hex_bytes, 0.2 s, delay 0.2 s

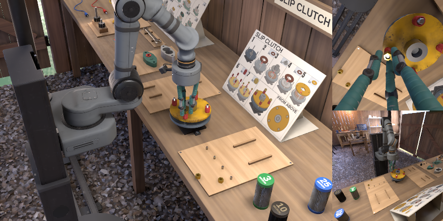R 67 910 1203, 1 100 0, -32 0 95, 24. Base. Camera 1027, 0 60 80, 100 1 0

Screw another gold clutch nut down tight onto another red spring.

80A8038017FD7FF2C3CF5800800800
